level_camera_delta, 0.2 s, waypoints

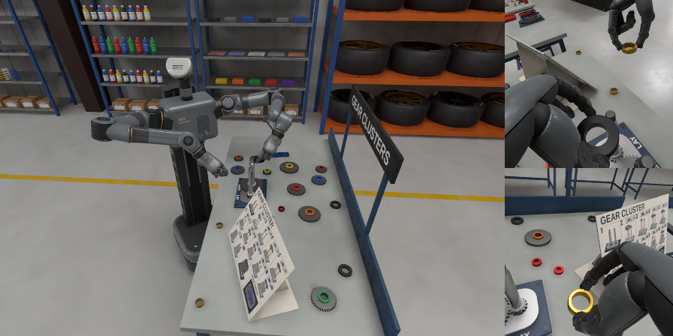R -147 771 1038, 25 91 33, 70 6 -71, 15, tips 16 25 123, 25 67 125, 6 45 63, -14 43 56. L 41 775 1168, -40 91 13, 23 -4 97, 33, tips 16 -11 123, 26 -77 125, 6 -45 64, -14 -43 56. Base. Camera 1881, 0 58 81, 100 0 0

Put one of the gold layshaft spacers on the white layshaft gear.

R500489507501500500485t503508499i499491498m500500500r500500500 L514498544501498500485t502480498i498520496m500500500r500500500 B500500500
